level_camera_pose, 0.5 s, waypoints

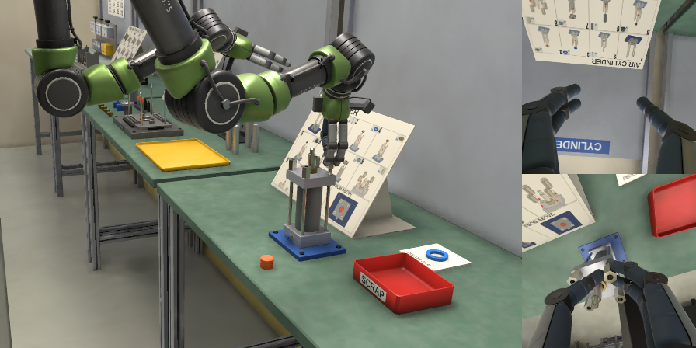R 165 356 1276, 0 100 0, 19 0 -98, 7, tips 0 -14 145, 12 11 146, -12 9 146. L 41 196 1551, 83 40 40, -43 -1 90, 80, tips 0 49 146, 12 -48 147, -12 -48 147. Base. Camera 569, 1 30 95, 100 -4 0
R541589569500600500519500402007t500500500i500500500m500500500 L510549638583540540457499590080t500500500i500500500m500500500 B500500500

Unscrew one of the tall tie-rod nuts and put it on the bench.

R541586569500600500519500402000t500507497i500493497m500497499
